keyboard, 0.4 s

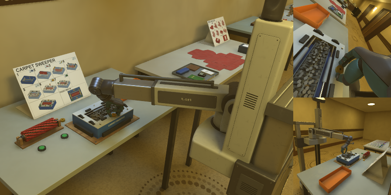R -113 828 1320, -1 100 1, 82 0 57, 28, tips 15 26 122, 23 69 123, 6 69 123, -9 32 78, -18 32 70. Base. Camera 912, 4 48 88, 100 -8 0

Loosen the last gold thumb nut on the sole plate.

> f1 e9 x19 thumb 0 3 -2 index 0 -3 0 middle 1 -2 0
